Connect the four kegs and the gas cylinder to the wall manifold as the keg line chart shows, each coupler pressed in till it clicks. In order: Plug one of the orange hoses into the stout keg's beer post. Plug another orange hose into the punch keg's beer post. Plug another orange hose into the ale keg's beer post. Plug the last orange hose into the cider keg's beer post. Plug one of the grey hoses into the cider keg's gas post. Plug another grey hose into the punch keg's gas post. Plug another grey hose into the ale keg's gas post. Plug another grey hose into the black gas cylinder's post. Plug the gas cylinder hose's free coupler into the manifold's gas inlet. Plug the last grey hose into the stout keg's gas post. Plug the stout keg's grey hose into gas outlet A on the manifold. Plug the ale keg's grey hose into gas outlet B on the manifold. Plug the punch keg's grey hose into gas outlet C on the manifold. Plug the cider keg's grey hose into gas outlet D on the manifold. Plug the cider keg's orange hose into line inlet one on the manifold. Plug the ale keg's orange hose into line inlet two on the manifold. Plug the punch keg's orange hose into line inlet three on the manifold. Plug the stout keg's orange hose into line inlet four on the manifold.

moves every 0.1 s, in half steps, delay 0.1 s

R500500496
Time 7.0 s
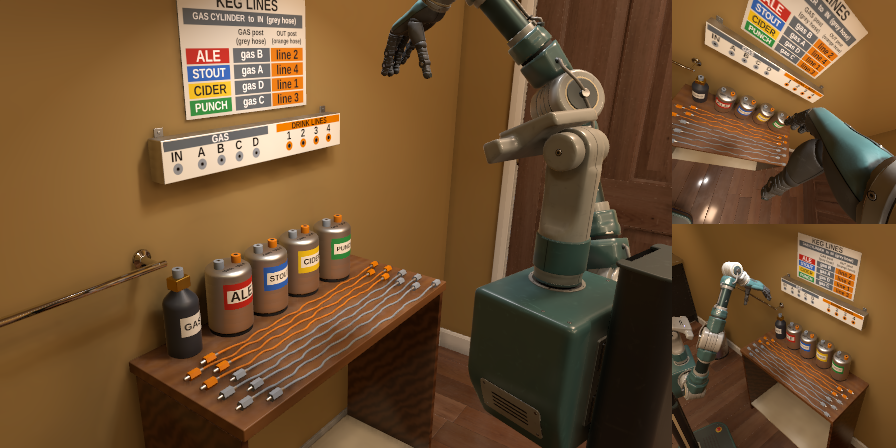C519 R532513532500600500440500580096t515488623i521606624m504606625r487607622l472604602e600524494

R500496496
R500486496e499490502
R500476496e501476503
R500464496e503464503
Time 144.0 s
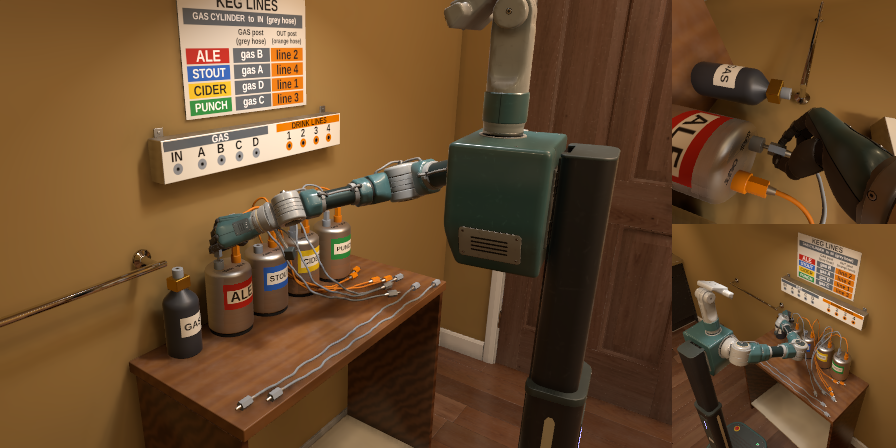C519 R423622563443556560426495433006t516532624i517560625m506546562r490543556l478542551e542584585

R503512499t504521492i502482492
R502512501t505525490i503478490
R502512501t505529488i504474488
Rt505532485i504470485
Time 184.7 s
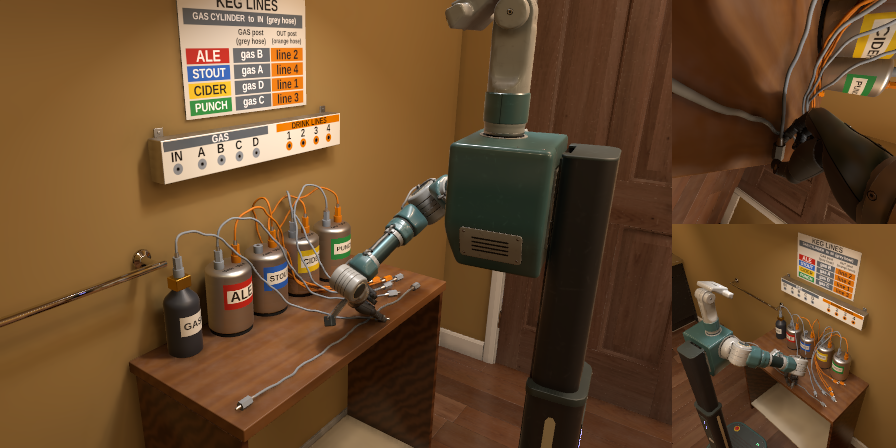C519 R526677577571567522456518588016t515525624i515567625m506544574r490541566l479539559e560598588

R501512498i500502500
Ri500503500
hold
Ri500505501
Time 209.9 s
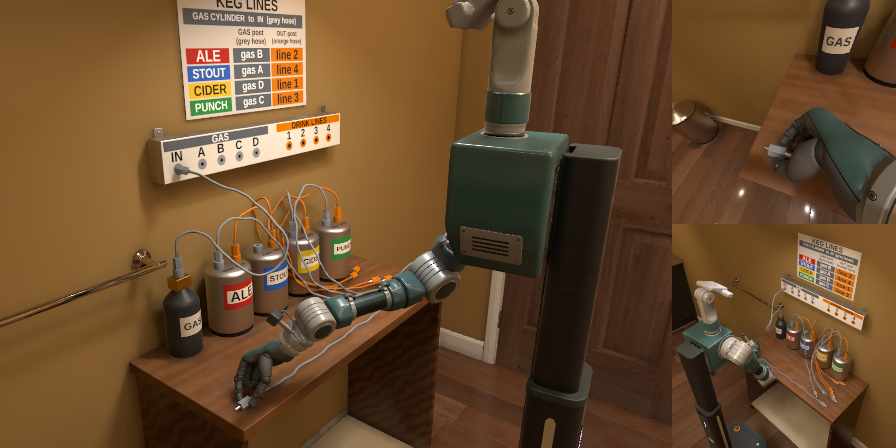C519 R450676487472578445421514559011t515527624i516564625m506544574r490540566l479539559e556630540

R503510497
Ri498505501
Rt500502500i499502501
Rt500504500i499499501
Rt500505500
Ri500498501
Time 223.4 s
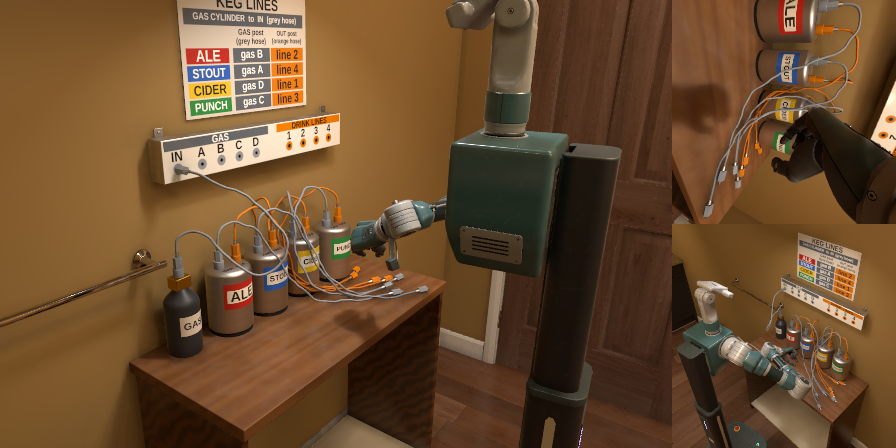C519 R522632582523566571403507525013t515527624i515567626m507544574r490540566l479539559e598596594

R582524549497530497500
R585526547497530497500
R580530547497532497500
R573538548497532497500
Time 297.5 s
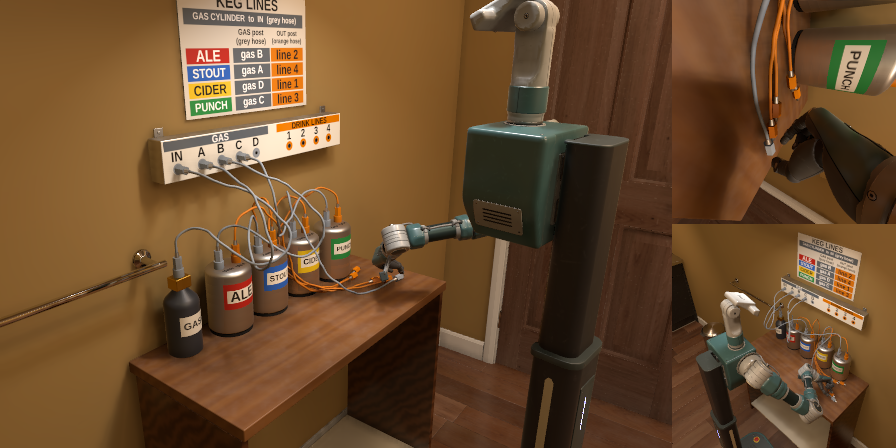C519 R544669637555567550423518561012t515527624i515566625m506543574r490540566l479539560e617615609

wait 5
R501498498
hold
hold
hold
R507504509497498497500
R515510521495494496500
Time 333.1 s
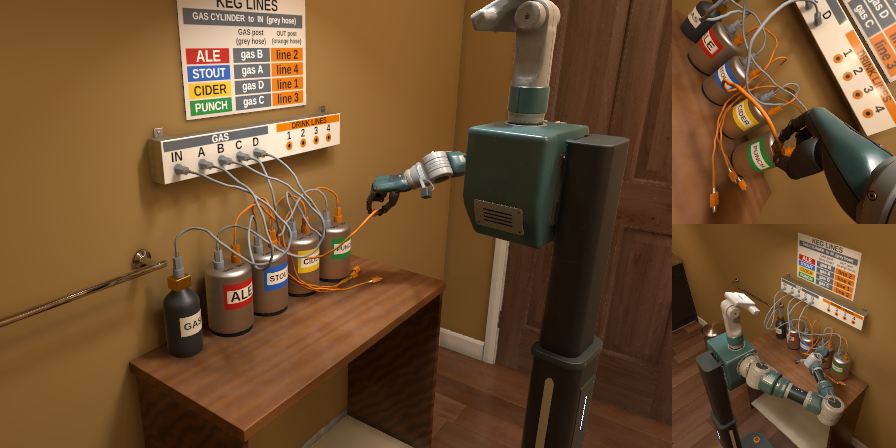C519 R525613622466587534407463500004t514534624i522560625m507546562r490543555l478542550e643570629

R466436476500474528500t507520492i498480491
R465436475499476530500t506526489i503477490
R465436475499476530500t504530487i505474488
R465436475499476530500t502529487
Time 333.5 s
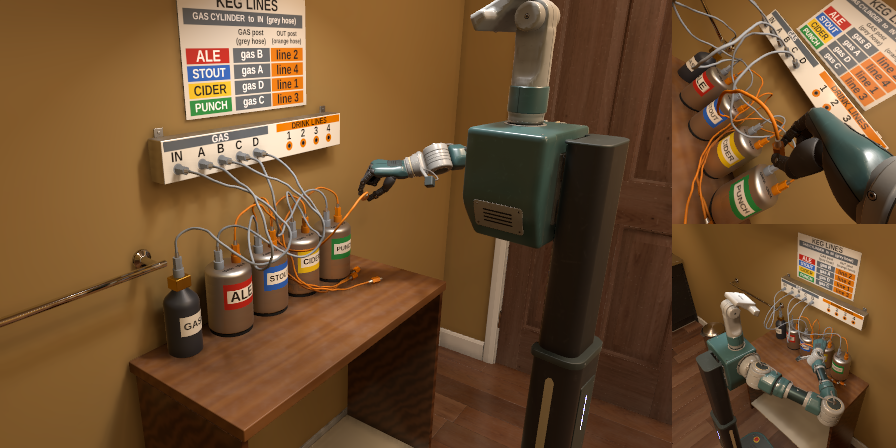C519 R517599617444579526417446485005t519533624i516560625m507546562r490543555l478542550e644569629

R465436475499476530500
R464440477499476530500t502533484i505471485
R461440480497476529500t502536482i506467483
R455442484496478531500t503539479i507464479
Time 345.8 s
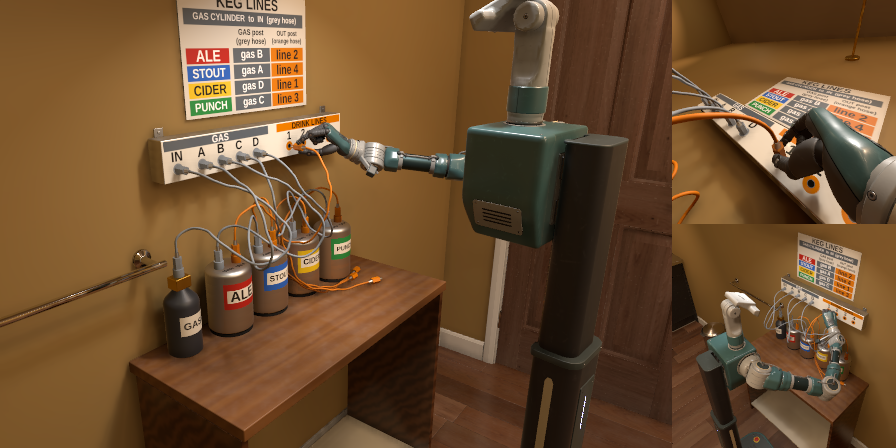C519 R473567621404523487482408466005t516533624i516560625m507546562r490543555l478542550e603585627

R501498496t502520493
hold
Rt503519493i501484494
hold
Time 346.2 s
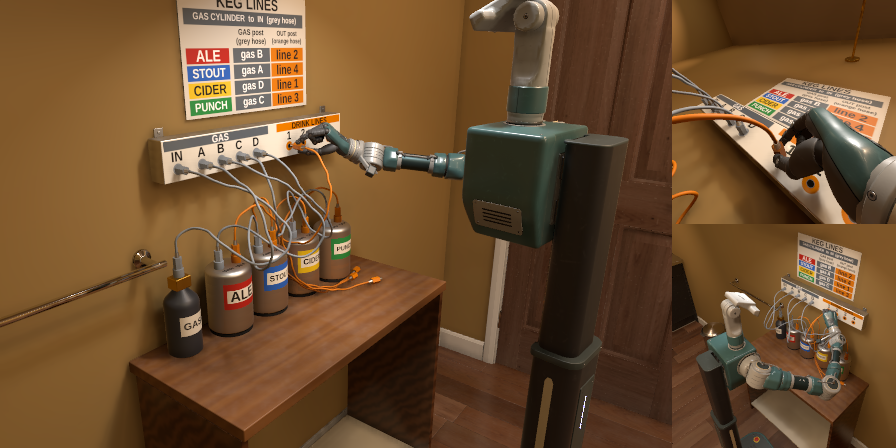C519 R473567621404523487483408465005t515533624i517561625m507546562r490543555l478542550e603584627

hold
R498498495
hold
hold
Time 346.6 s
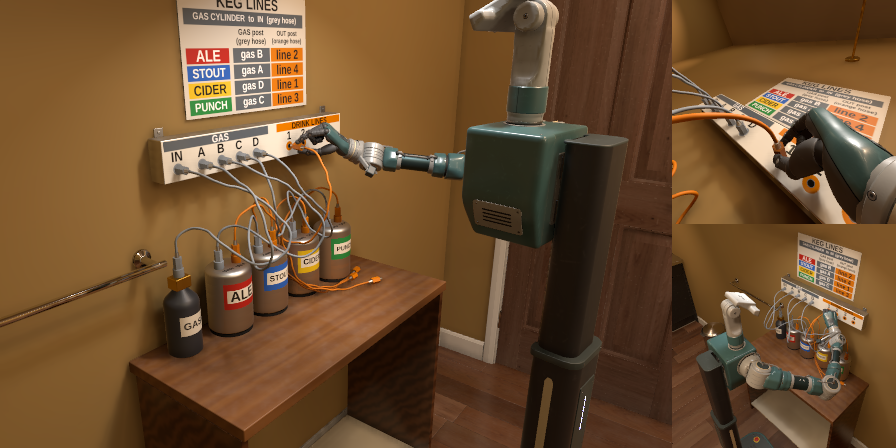C519 R472567621404523487483408466005t515533624i516561625m507546562r490543555l478542550e603584627

hold
hold
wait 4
Rt505520493
hold
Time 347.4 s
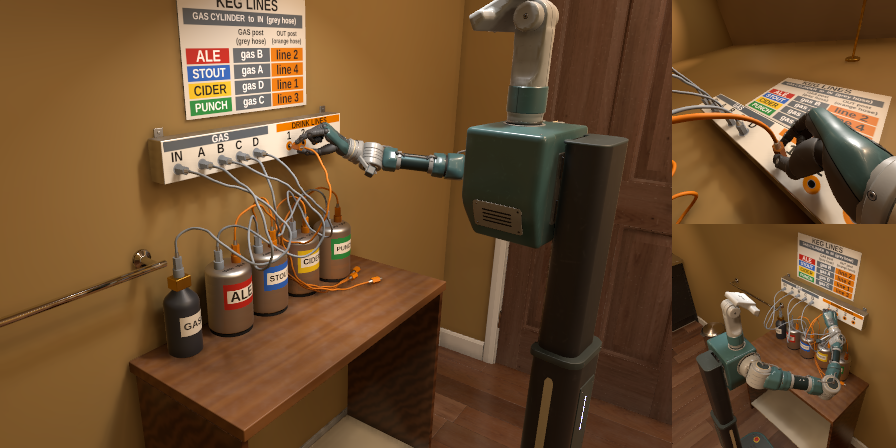C519 R472567621404523487483408466005t515533624i516561625m507546562r490543555l478542550e602584627

hold
hold
hold
hold
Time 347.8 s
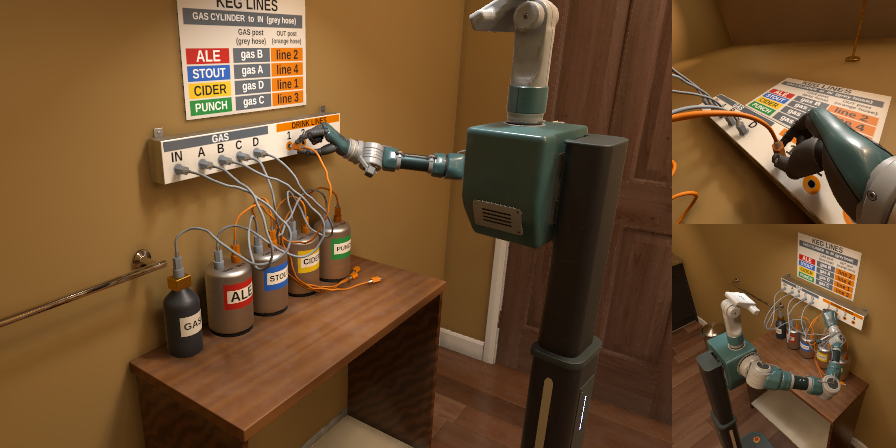C519 R472567621404523487483408466005t517533624i516561625m507546562r490543555l478542550e602584627

Rt502519493
hold
hold
hold
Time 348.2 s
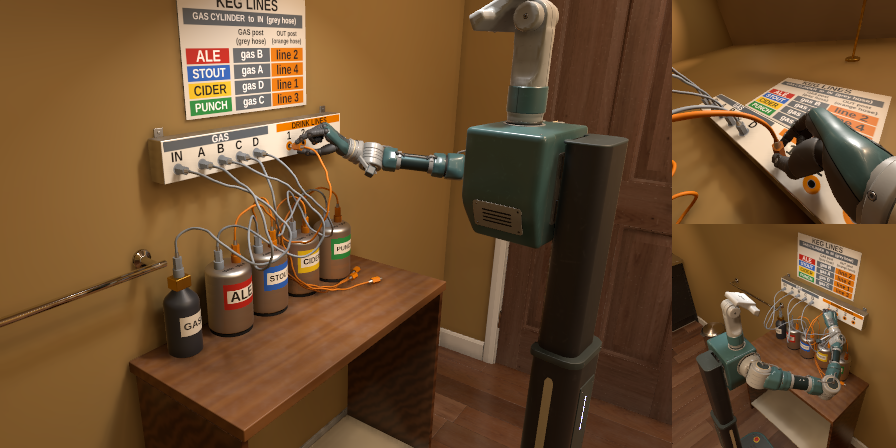C519 R472567621404523487483408466005t517533624i516561625m507546562r490543555l478542550e602584627

hold
hold
hold
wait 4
Rt501519493
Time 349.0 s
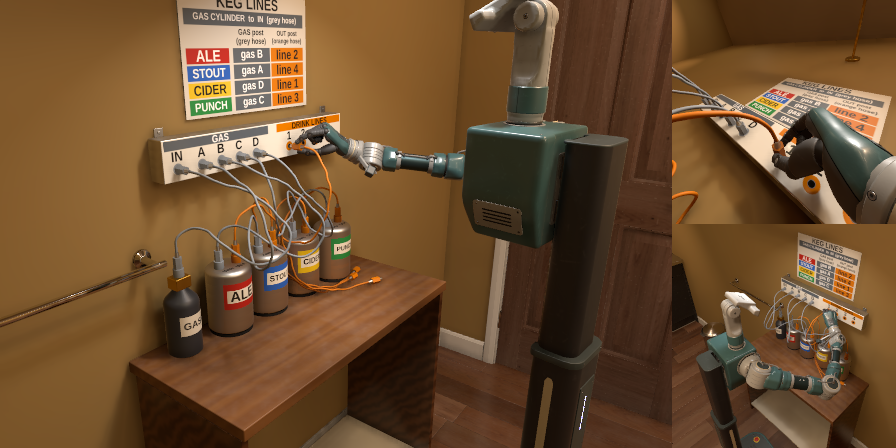C519 R472567621404523487483408466005t517533624i516561625m507546562r490543555l478542550e602584627

hold
hold
hold
hold
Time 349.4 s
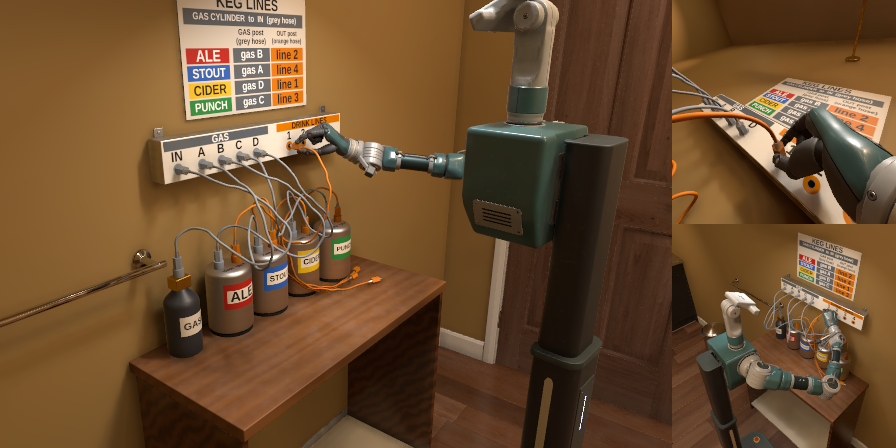C519 R472567621404523487483408466005t516533624i516561625m507546562r490543555l478542550e602584627

hold
hold
hold
hold
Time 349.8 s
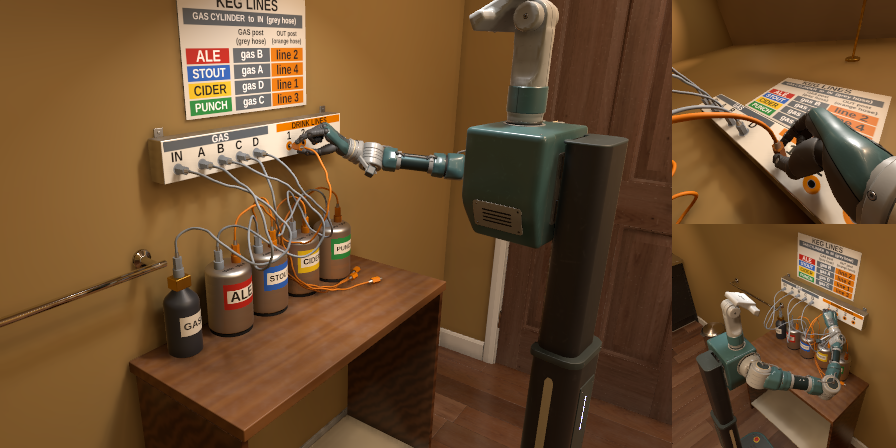C519 R472567621404523487483408466005t516533624i516561625m507546562r490543555l478542550e602584627

hold
hold
hold
hold
hold
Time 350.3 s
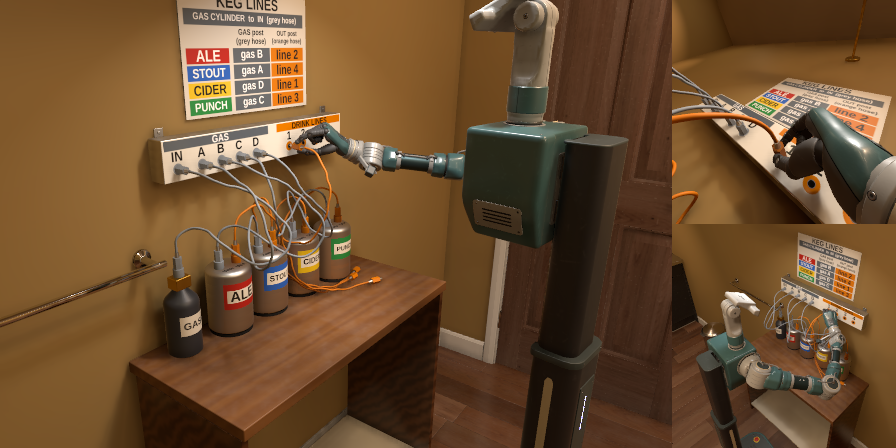C519 R472567621404523487483408466005t515533624i516561625m507546562r490543555l478542550e602584627

hold
hold
hold
hold
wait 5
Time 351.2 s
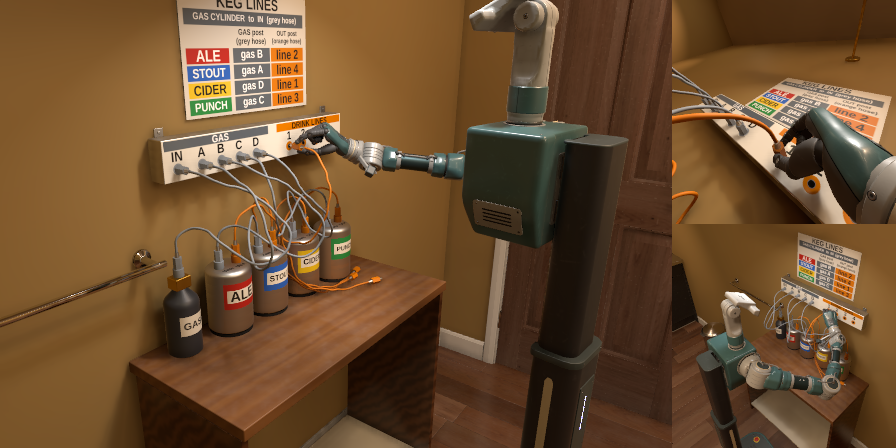C519 R472567621404523487483408466005t515533624i516561625m507546562r490543555l478542550e602584627

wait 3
R498500499499500497500
R497502503497500497500
R494502504497500497500
R492502503
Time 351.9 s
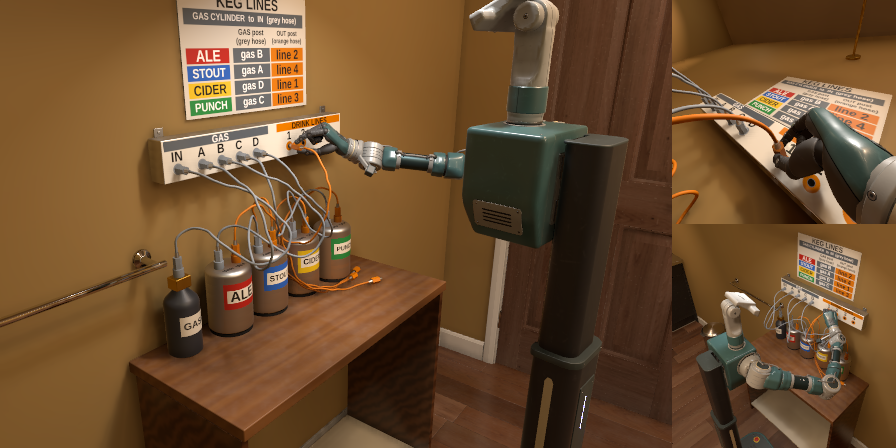C519 R472567621404524487482408466005t515533624i516561625m507546562r490543555l478542550e602584627

R490500503
R492500503
R491502505t504523491i504480492
R491502505t504527489i504476490
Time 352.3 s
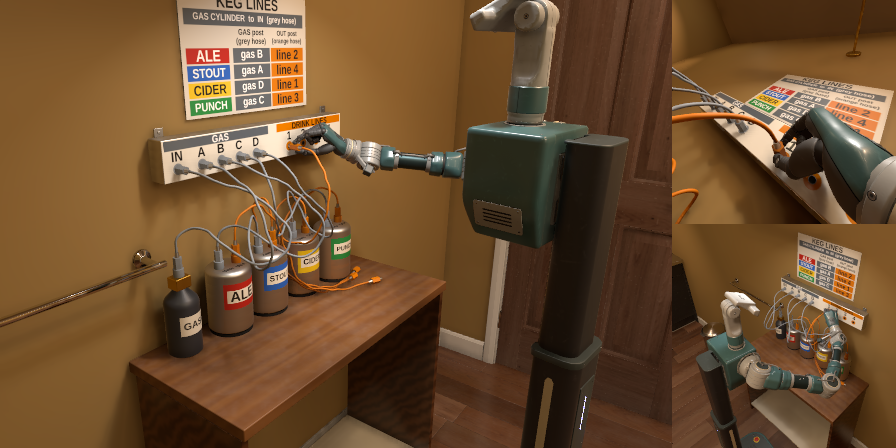C519 R470568622404524486481407467005t516533624i516561625m507546562r490543555l478542550e600583627

R492502503t504531486i505472487
Rt504534483i502468483
Rt506537480i502465479
Rt507538479i506463479
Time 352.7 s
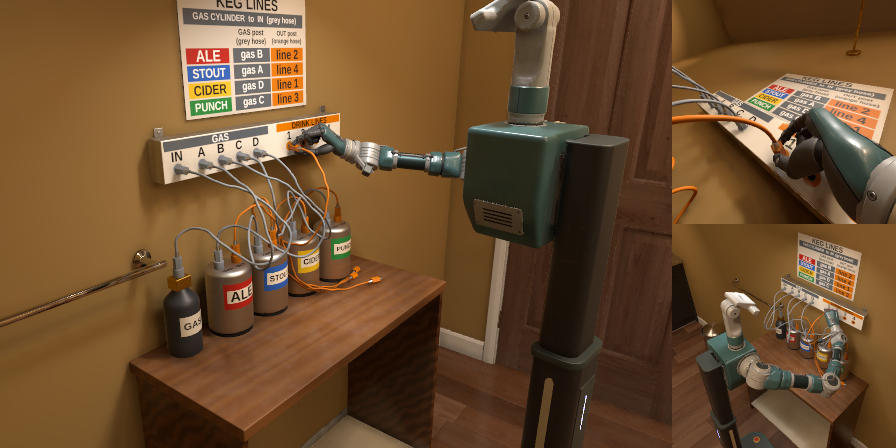C519 R470568623404524486481407467004t515534624i518561625m507546562r490543555l478542550e600583627

hold
R497500501
hold
hold
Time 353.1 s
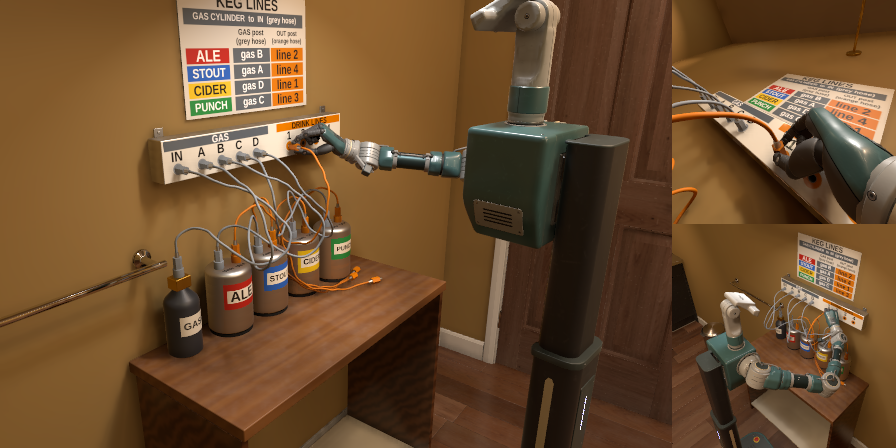C519 R470568623404524486481407467003t516535623i516561625m507546562r490543555l478542550e599583627

R497500501
R497498503
R493500506
R490502509
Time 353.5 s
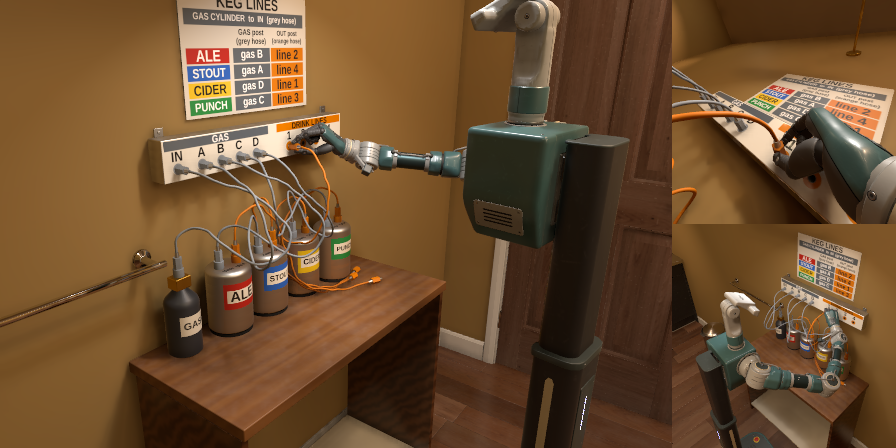C519 R470567623404524486482407467003t517535623i516561625m507546562r490543555l478542550e599583627

R487506510
R484508513
R481508516
R480510518t502537480i508463479
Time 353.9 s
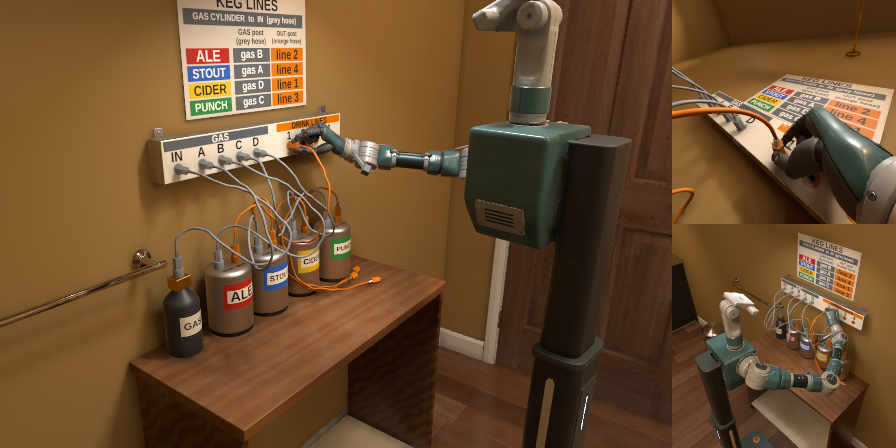C519 R469567624404524485482407467003t519535623i516561625m507546562r490543555l478542550e598582627

hold
hold
R481510514501504496500
R481508514511504487500
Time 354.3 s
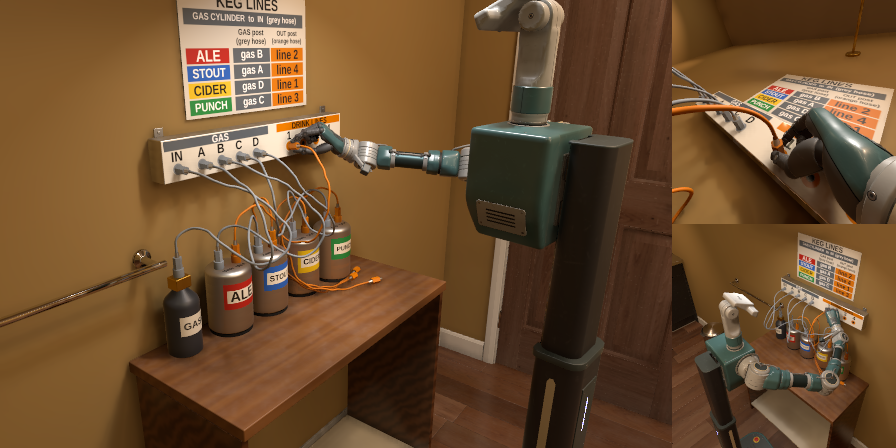C519 R469567624404524485483407466003t521535623i516561625m507546562r490543555l478542550e597582627

R482504512521504478500
R482504512527504476500
R484504513523504481500
R484510513501504496500
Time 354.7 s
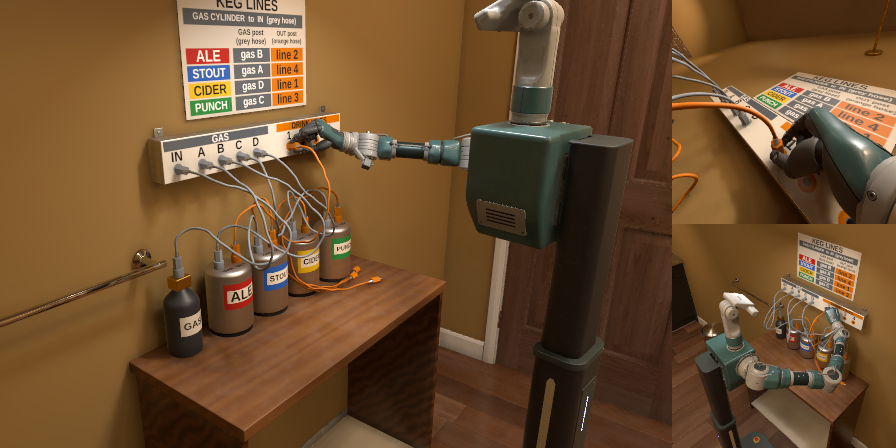C519 R468567624407535488474415455003t523535623i516560624m507546562r490543555l478542550e597573630

R486514514481502510500
R486516514471502519500
R487518512468504522500
R485518511468504522500
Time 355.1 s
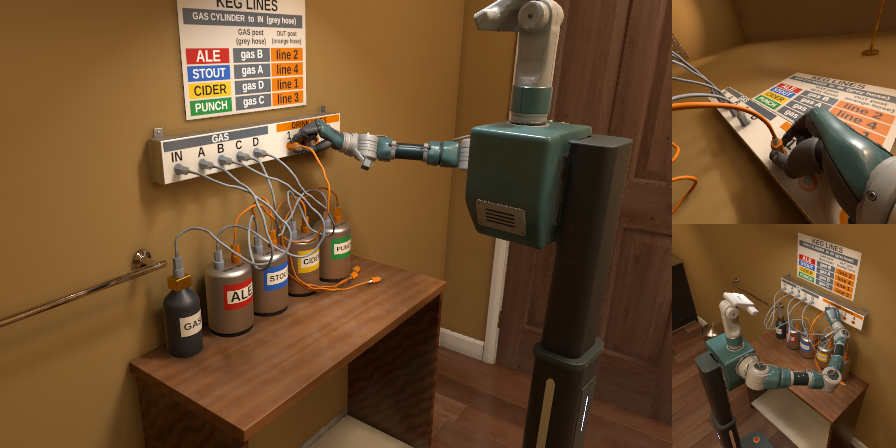C519 R468567624405529486478411461003t523535623i516560624m507546562r490543555l478542550e597577628

R488516508468504522500
R489514506474504518500
R489512506482504512500
R489508506501502498500
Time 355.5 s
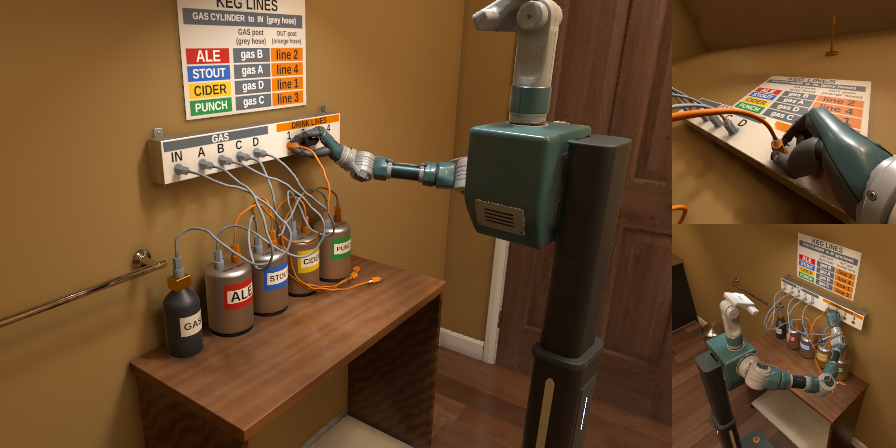C519 R468568625402511482493402481003t521535623i516561624m507546562r490543555l478542550e594591622

R488504508515502484500
R488500508524502477500
R489500506524504477500
R489504506517504485500
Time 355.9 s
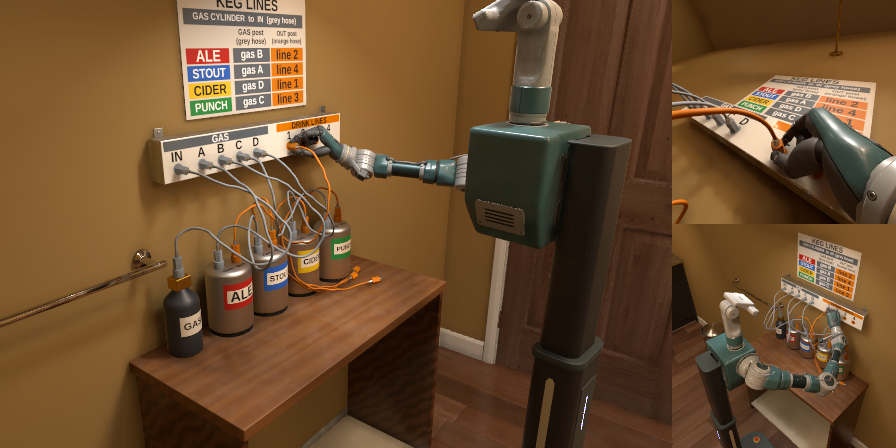C519 R468568625403517483488404474003t521535623i516561624m507546562r490543555l478542550e595587624

hold
hold
R491506507t500529487i506471487
R492504503t500510497i502489497
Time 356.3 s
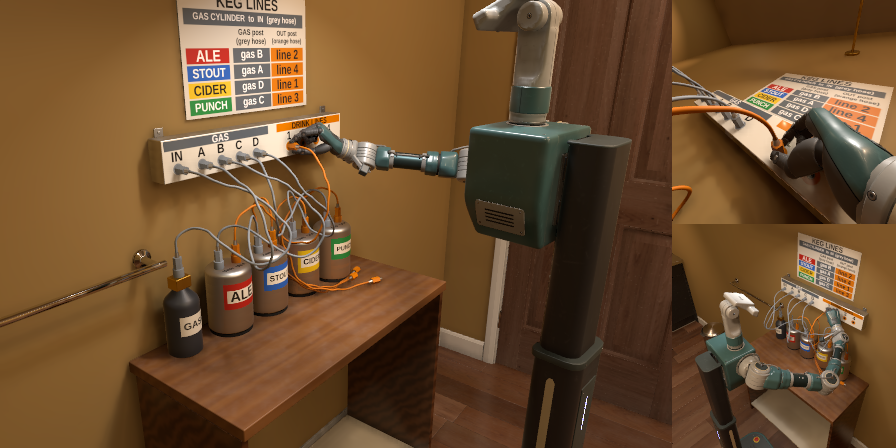C519 R468568625404523485483407467003t522535623i516561624m507546562r490543555l478542550e596583626

R495504502t500499500i500501500
R496502499
R500500496t499499500i500502500
R507496492t499498500i500501500
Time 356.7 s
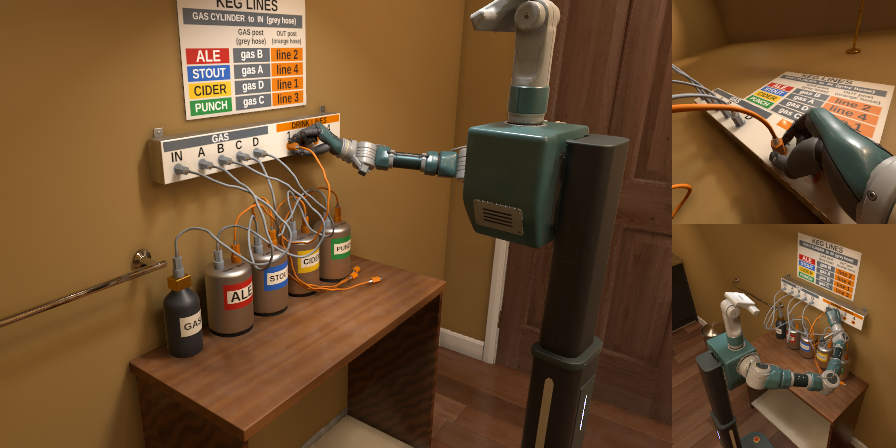C519 R467568625404524486482407467006t522533624i516563625m507546562r490543555l478542550e596582627

R516494493t499498500i500502500
R525492497
R538490496501502496500i500500499
R549490489500504494500t499497500i500499500m500499502r500499502l500499501
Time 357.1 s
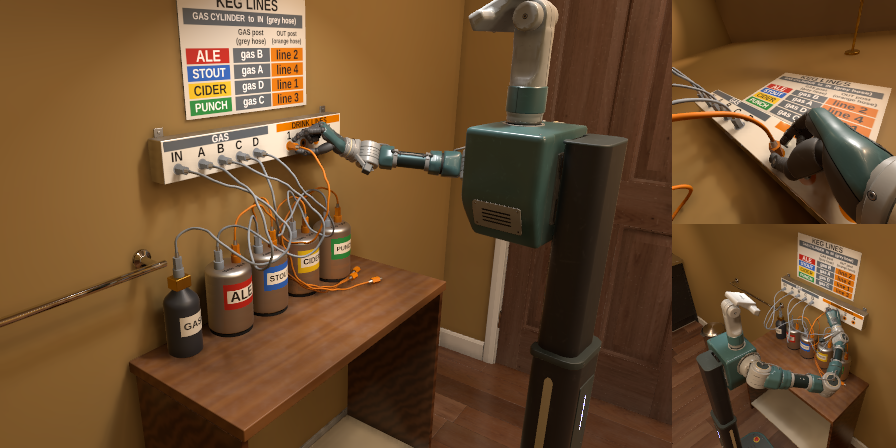C519 R471567625404525486481407467009t521531624i516565625m507546562r490543555l478542550e600582627

R559492480502508490500t497497500m500499506r500499504l500499503
R564494469501514486500t496497501i500501501m499500507r500498507l501498506
R569498456501520481500t496498501m499499505r500499504l501499504
R569500446503522477500t497499500m500500502l501497504
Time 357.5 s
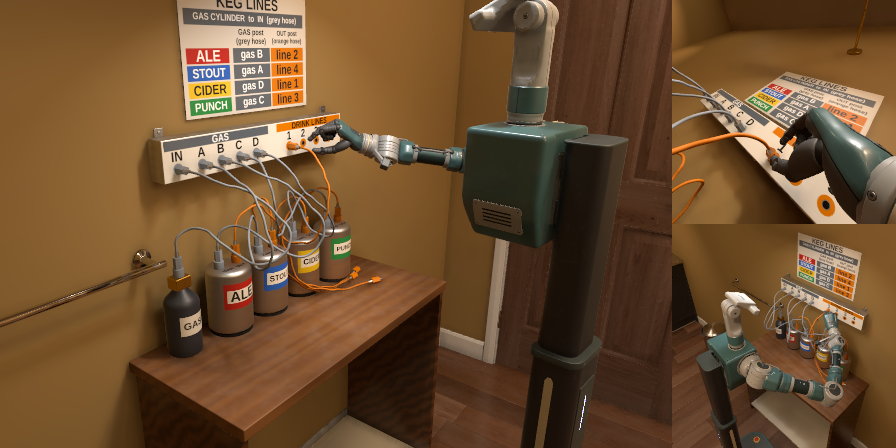C519 R483566622406533494471410468012t518528624i516565625m506545568r490541561l478540555e614581630

R570502442504524474500t498500500m500500502r500500502l501499503
R569504441505526472500m500500502
R567508445503526471500t499500500r500500502
R565514450502526473500m500500502r500500502l500500501
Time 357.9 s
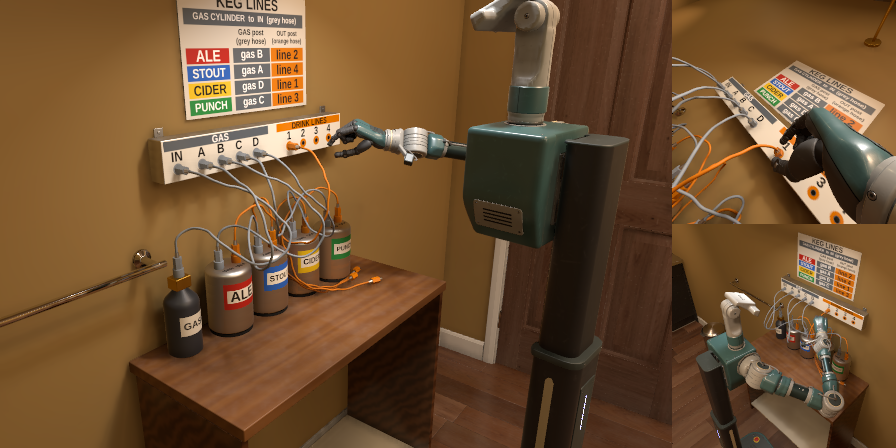C519 R498567611414549512449418474012t516527624i516566625m506544571r490541563l479539558e629579630

R563524467502526473500m500500502l500500501
R559534482503526471500m500500502
R551546501503526471500m500500502r500499501e524474499
R544556513505526472500
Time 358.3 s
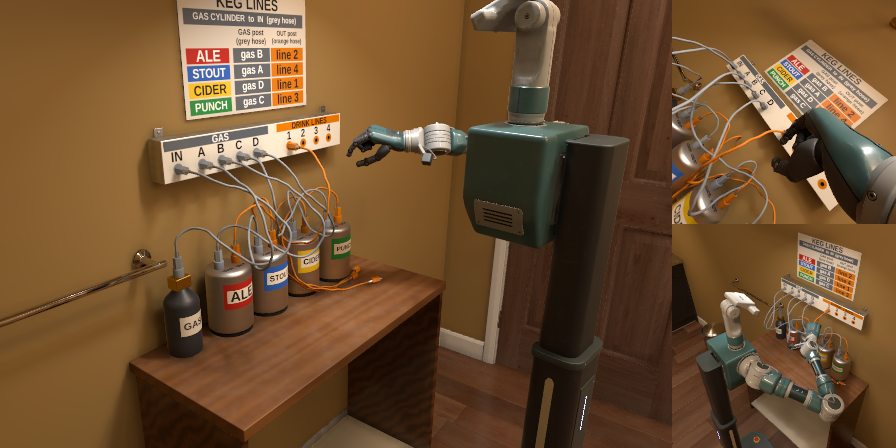C519 R512573606429565527431430484012t515527624i516566625m506544573r490541565l479539559e637574630

R537564525505526472500i499501500
R536566529503526471500
R535568531502526473500
R536568529502528473500
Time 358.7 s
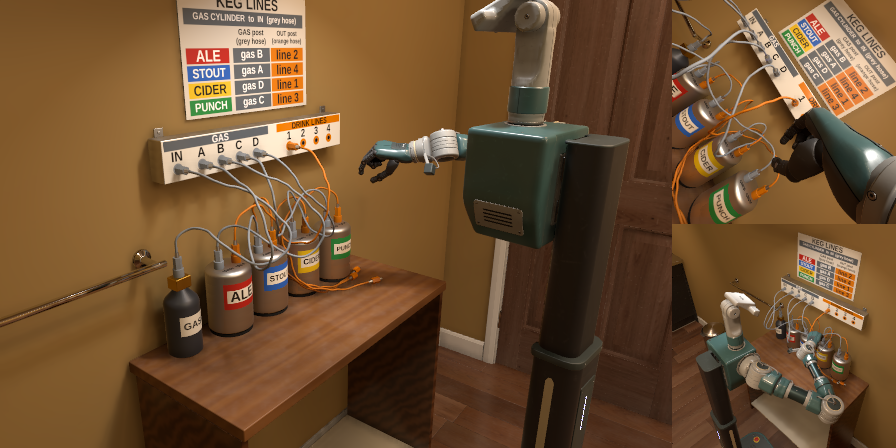C519 R520587613449576540416445497013t515527624i515567625m506544574r490540566l479539559e640573630

R534570524505528472500
R529572518505526472500
R523574511503526471500e471520502
R516578508503526471500e458522503
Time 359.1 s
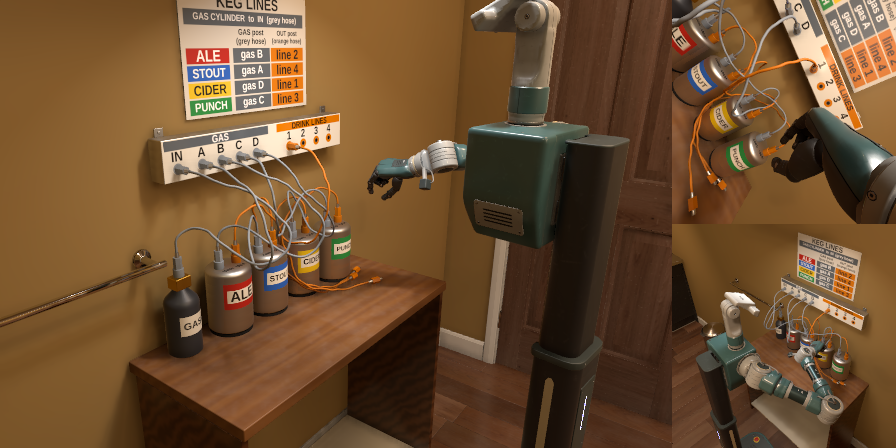C519 R528603619473583549408462513013t515527624i515567625m506544574r490540566l479539559e638576629

R506580507505526472500
R500584506504528474500
R494584509502528473500
R489586511503526471500
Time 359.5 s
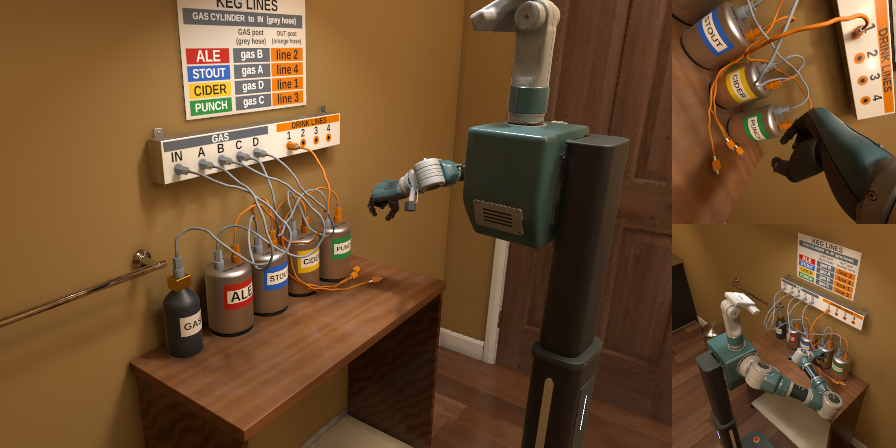C519 R530620621499584554407480530013t515527624i515567625m506544574r490540566l479539559e628583629

R487588512505526472500e430538485
R487588512504526474500e432536482
R489586513504526474500e433536478
R488588515504526474500e433536473
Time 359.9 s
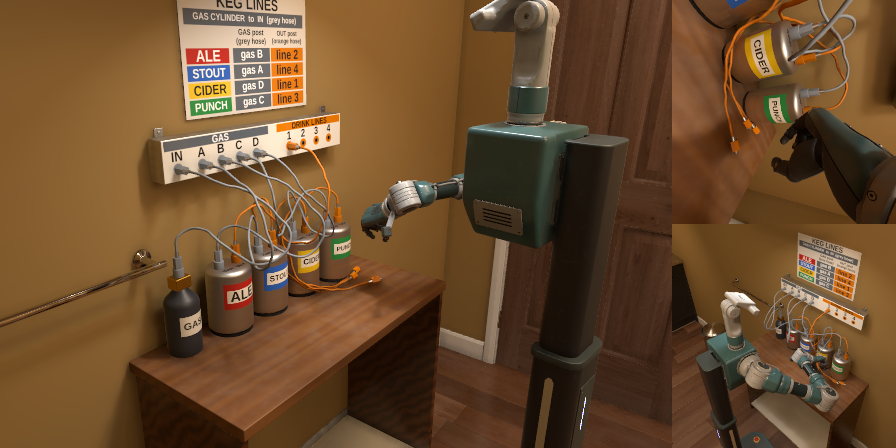C519 R528638624526581553412497547013t515527624i515567625m506544574r490540566l479539559e613591626

R488588515504526474500
R485586516504526474500
R484582513503522477500
R485576511503518482500
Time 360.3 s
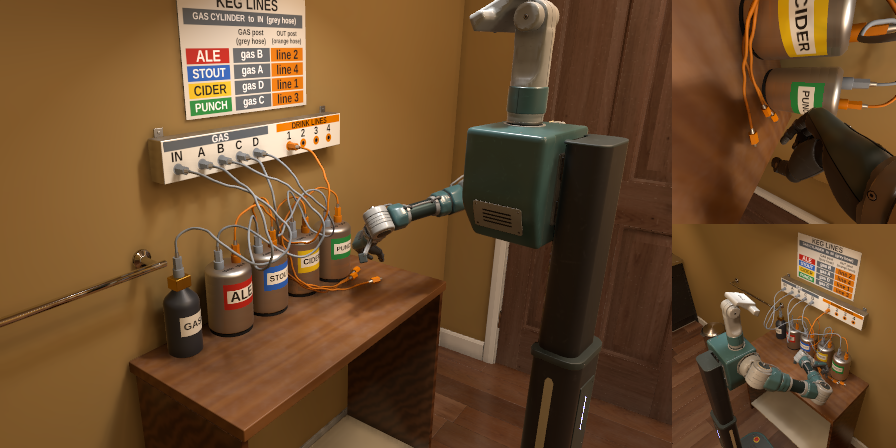C519 R527656628550572548423512563013t515527624i515567625m506544574r490540566l479539559e599599619

R487562510501512487500
R488546508500506494500
R491530505501502498500
R495518502
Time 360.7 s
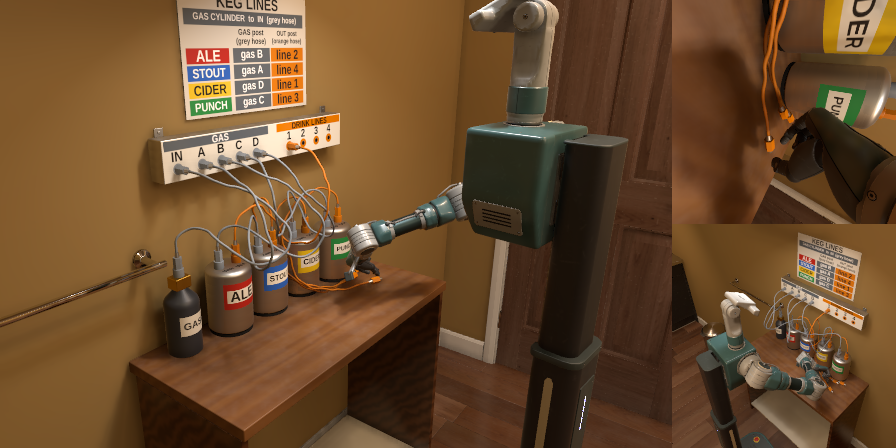C519 R524668630560567544430518569013t515527624i515567625m506544574r490540566l479539559e590604612

hold
R499500497
R499500497500500500500
hold
hold
